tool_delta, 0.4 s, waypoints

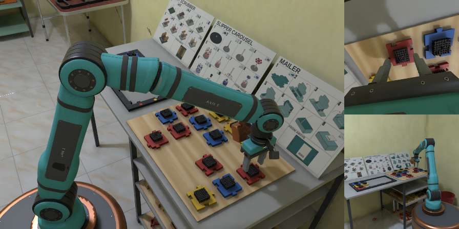R 301 828 738, 0 100 0, -87 0 -49, 58. Camera 893, 1 63 77, 100 -2 0

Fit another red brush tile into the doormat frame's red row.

R499499529
